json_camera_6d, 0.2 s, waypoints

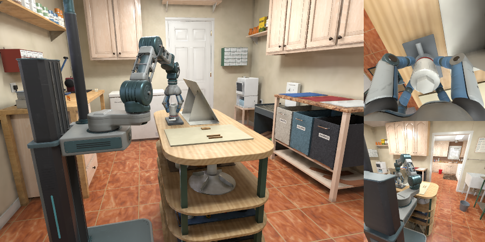R -54 -76 1397, 2 97 24, 62 18 -76, 66, tips 0 -43 157, 43 0 157, 0 43 157, -43 0 158. Base. Camera 356, -2 -97 -25
{"arm": {"position": [-0.054, -0.076, 1.397], "rotation": [0.783, -0.167, 0.600, 0.622, 0.176, -0.763], "gripper": 0.066, "thumb": [0.000, -0.043, 0.157], "index": [0.043, 0.000, 0.157], "middle": [0.000, 0.043, 0.157], "ring": [-0.043, 0.000, 0.158]}, "base": [0.000, 0.000, 0.000]}

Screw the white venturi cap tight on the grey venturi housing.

{"arm": {"position": [-0.053, -0.076, 1.396], "rotation": [0.367, -0.233, 0.901, 0.930, 0.066, -0.362], "gripper": 0.067, "thumb": [0.000, -0.042, 0.157], "index": [0.043, 0.000, 0.157], "middle": [0.000, 0.043, 0.157], "ring": [-0.042, 0.000, 0.157]}, "base": [0.000, 0.000, 0.000]}
